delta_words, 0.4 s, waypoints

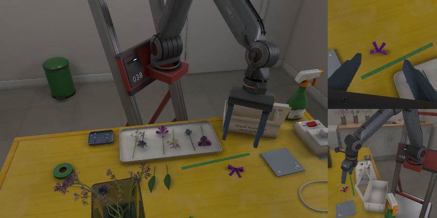R 247 592 611, -13 95 -29, -95 -4 31, 88. Camera 707, 0 61 79, 100 0 0

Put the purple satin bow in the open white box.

R right 22 down 25 near 15 tipaway 1 ccw 4 tipright 3
